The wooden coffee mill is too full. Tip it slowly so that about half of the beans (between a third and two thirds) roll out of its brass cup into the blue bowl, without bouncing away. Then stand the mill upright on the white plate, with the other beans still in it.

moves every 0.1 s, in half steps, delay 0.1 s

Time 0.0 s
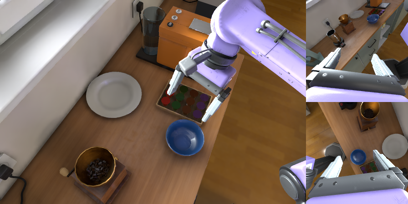C559 R530617319477595477425498566094e597572268 L553633184462555575590539518094e648606103

hold
R496502498498500501500
R489504498495500503500e488502500
R473508491488498508500e477504505
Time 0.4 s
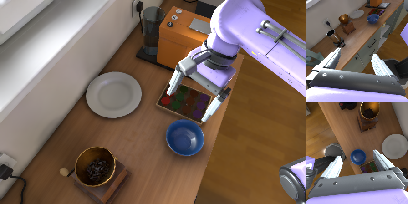C559 R530617319477594476425498566094e597572268 L553633184462555575590539518094e648606103

R455514489483496514500e463506510
R433522482474494519500e452508517
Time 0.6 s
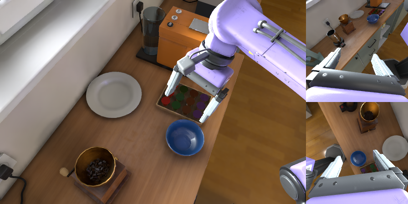C559 R527618318474593472425499566094e594573268 L553633184462555575590539518094e648606103

R414532477468494524500e438512522
R403542475463494527500e424518526
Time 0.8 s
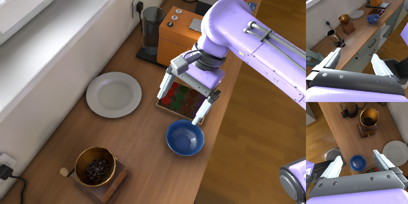C559 R521620316470589465423499564094e590574270 L553633184462555575590539518094e648606103

R394552473460494531500e423520531
R393562474459494532500e430522546
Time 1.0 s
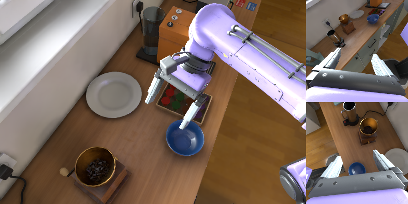C559 R513624314464582455422501563094e583575272 L553633184462555575590539518094e648606103

R392572473459494532500e434522560
R393580474459494532500e437528572
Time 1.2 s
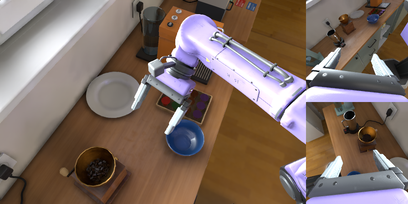C559 R504629312459573446421501561094e578577276 L553633183462555575590539518094e648606103

R394588473459494532500e433534580
R398594476460494531500e430544584
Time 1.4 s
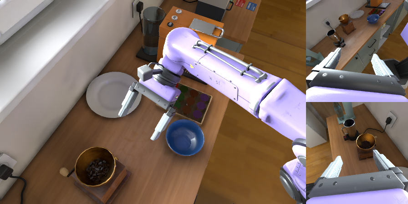C559 R496636310454563437420501559094e573579282 L553633184462555575590539518094e648606103

R404596477462494530500e429554585
R416588481467496526500e436558578
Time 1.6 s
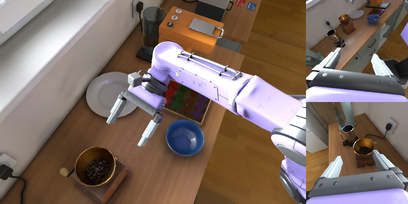C559 R488644308451552430418501558094e567583289 L553633184462555575590539518094e648606103

R430578484471498521500
R449560488478498517500
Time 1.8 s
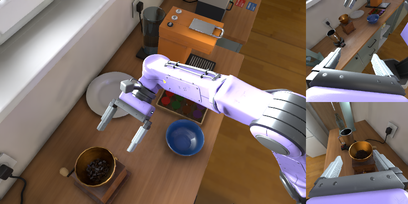C559 R482650306449543425417501557094e562588295 L553633184462555575590539518094e648606103

R466542491484498513500
R480524494
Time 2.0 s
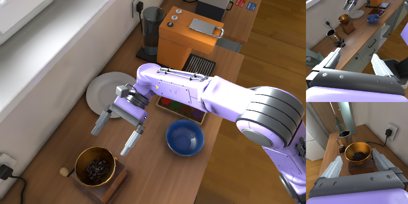C559 R478655306448537423417500556094e559591299 L553633184462555575590539518094e648606103

R491512497
hold
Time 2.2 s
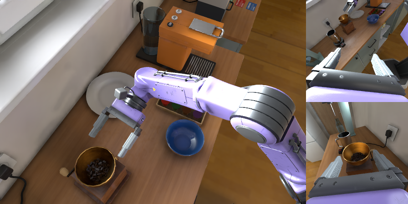C559 R477656305448535422417500556094e559593300 L553633184462555575590539518094e648606103

hold
hold
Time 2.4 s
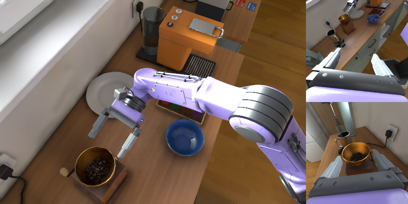C559 R477656305448535422417500556094e558593300 L553633184462555575590539518094e648606103

R500504500497500502500
R499508498495500503500
R501518497488500508500
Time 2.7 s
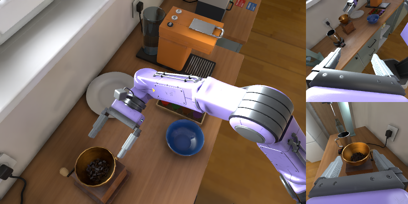C559 R477656305448534422417500556094e558593301 L553633184462555575590539518094e648606103

R503528498485500510500
R505540497477500515500
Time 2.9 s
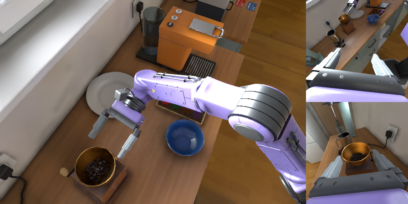C559 R477657305447532421417500556094e558593302 L553633184462555575590539518094e648606103

R505548497473500517500
R504552495470500520500
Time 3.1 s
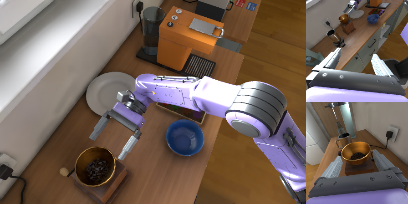C559 R477661305446524419417500556094e557597308 L553633183462555575590539518094e648606103

R503552493472500519500
R500542488477500515500
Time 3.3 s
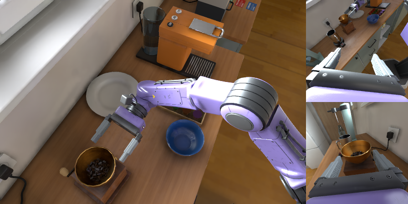C559 R478665304445514418417500556094e556602313 L553633184462555575590539518094e648606103

R494532483483502511500
R486522475
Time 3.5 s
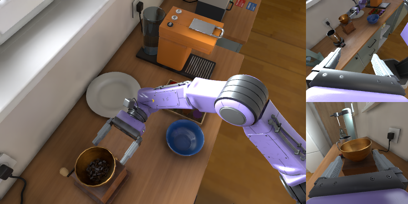C559 R478669303445506417417500555094e556606316 L553633184462555575590539518094e648606103

R483516470495500503500e483518492
R481512472
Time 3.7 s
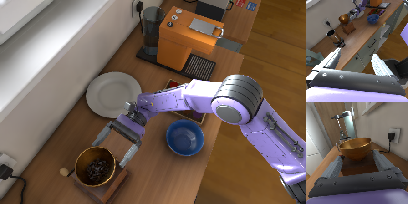C559 R476670301444503417417500556094e555607316 L553633184462555575590539518094e648606103

R484510475498500501500
R486508478
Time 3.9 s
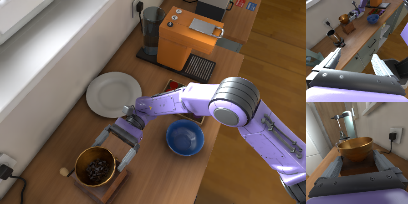C559 R475671299444502417417500556094e553608315 L553633184462555575590539518094e648606103

R488508482
R488506482
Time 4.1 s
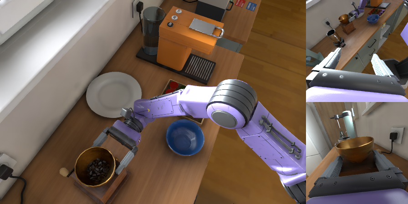C559 R474672298444501417417501556094e553609315 L553633184462555575590539518094e648606103

R489504483
hold
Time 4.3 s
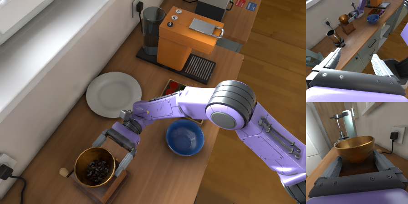C559 R473673296444502417417500556094e552609314 L553633184462555575590539518094e648606103

hold
R499502498
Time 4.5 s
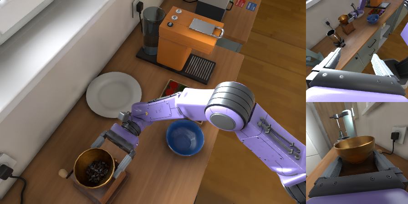C559 R472673295444502417417500556094e552609314 L553633184462555575590539518094e648606103

hold
hold
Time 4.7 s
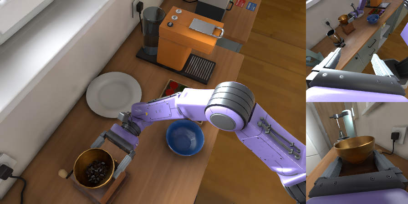C559 R472673295444502417417500556094e552609314 L553633184462555575590539518094e648606103

R499502498500500500490
R500502500500500500490
R500502500500500500490
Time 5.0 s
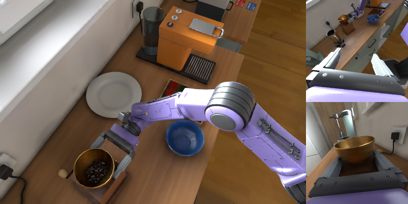C559 R472673295444502417417500556094e552609314 L553633184462555575590539518094e648606103

hold
hold
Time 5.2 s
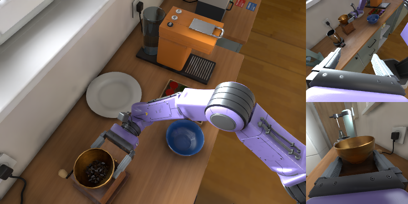C559 R472673295444502417417500556093e552609313 L553633184462555575590539518094e648606103

hold
R500496500
R500486500
R500470500
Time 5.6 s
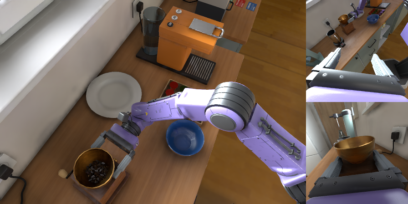C559 R472673295444502417417500556093e552609313 L553633184462555575590539518094e648606103

R500452500
R507432503499502506500e522460490
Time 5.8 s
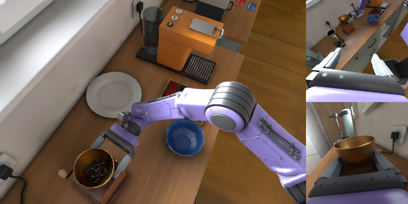C559 R472671296444503417417501556093e553607313 L552634184462555575591539518094e648606103

R518424510504504509500e528452489
R534430523508508516500e535448492
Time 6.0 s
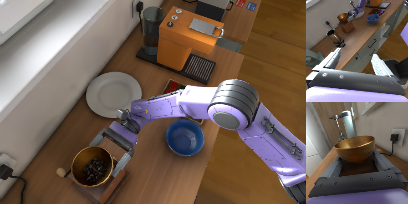C559 R472667296444503417417500556093e555603312 L552633184462555575590539518094e648606103

R548444538514510525500e539450498
R560460552517514530500
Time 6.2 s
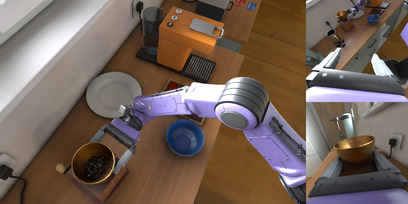C559 R475661298442504419419495558093e558598311 L553633184462555575590539518094e648606103

R566468557520514530500
R569472558522516531500
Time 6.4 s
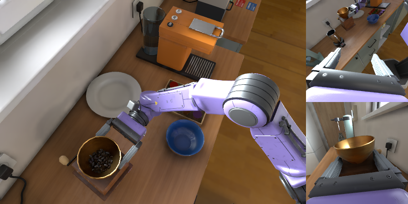C559 R480659302438503421422486561093e561595311 L552633184462555575590539518094e648606103

R570474557522516531500e538470504
R570478557524516532500
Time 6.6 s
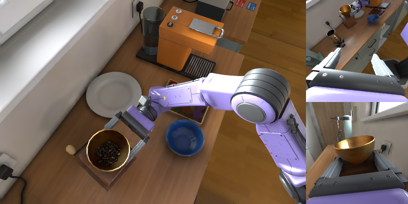C559 R485657307435504424426476563093e565592311 L552633184462555575590539518094e648606103

R570482557524514530500
R570484560527514530500
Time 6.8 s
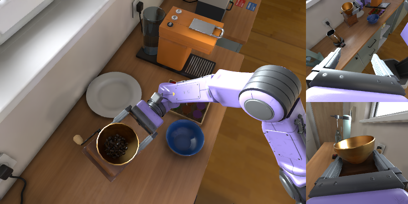C559 R490655311431503428431466564093e568590311 L553633184462555575590539518094e648606103

R572488558526514529500e527484509
R572490558527516530500e525488510
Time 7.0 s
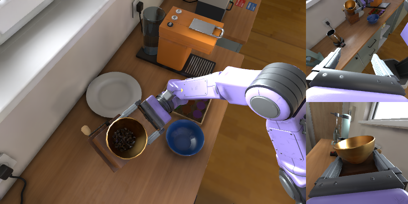C559 R496654316428503431436457564093e570588312 L553633184462555575590539518094e648606103

R570492557529516529500e523490509
R569496558530516528500e521494515
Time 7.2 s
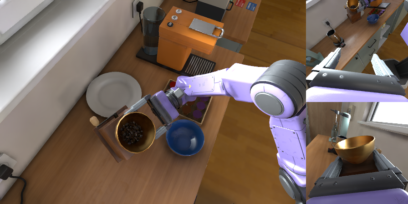C559 R501654321425503434443448563093e572587312 L553633184462555575590539518094e648606103

R569498558529516526500e521496517
R572502558529516526500e519500521
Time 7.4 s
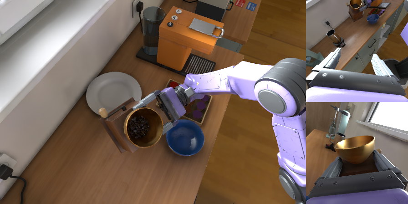C559 R506654326421503438450439561093e573586313 L553633184462555575590539518094e648606103

R572504558531516525500e518504524
R572506558531516525500e517508527
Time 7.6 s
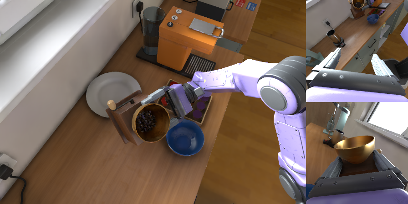C559 R512654331419503442456431558093e575586314 L553633184462555575590539518094e648606103

R570510560532516524500
R572514558534516523500
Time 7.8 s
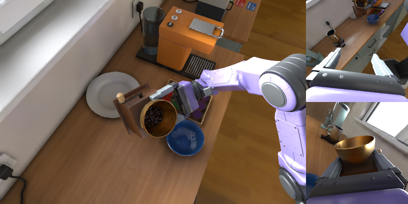C559 R517655335416502446463424554093e576587316 L553633184462555575590539518094e648606103

R570516560533516521500
R568516556533514521500
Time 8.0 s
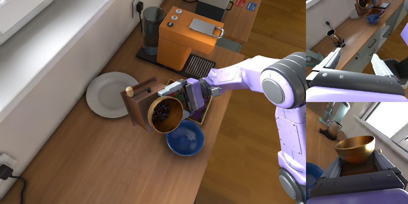C559 R523656340413502450470418548093e577588318 L553633184462555575590539518094e648606103

R563518552531512518500e512520537
R554516543527512516500e507520533
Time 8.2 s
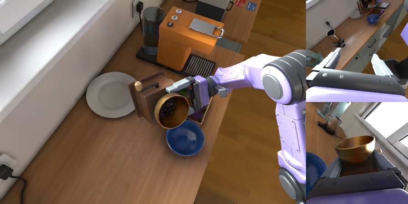C559 R528658345411502454476413543093e579589321 L553633184462555575590539518094e648606103

R545512535523510514500e506518527
R532508524517508511500
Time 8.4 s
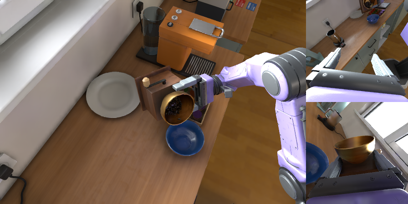C559 R532660348410502457480409537093e579590323 L553633184462555575590539518094e648606103

R523502516513504508500
R513500508
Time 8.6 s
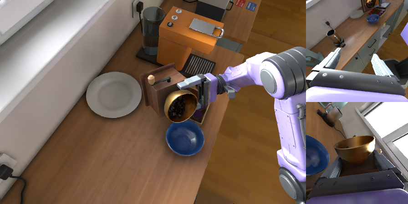C559 R535661351409502459483407534093e579591325 L553633184462555575590539518094e648606103

hold
R503496501503500505500
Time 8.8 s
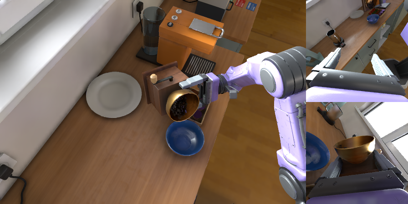C559 R536661351409502459484407532093e580591325 L553633184462555575590539518094e648606103

hold
hold
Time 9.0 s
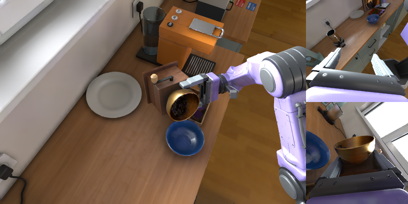C559 R536661352409502459484407532093e580591325 L553633184462555575590539518094e648606103

hold
hold
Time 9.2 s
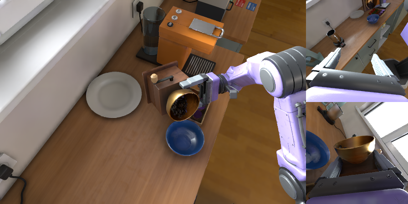C559 R536661352409502460484407532093e580591325 L553633184462555575590539518094e648606103

R502494496
R504492495
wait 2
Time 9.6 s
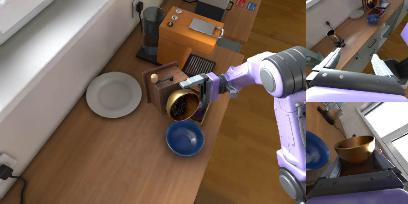C559 R536661351409502460484407532093e580591325 L553633184462555575590539518094e648606103

hold
hold
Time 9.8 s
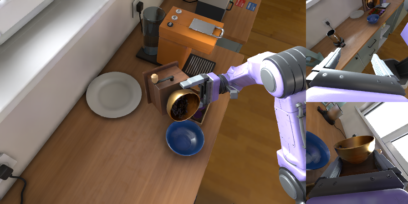C559 R536661351409502460484407532093e580591325 L553633184462555575590539518094e648606103

R502498496503500505500
R504502495507500507500
R506510491513500508500
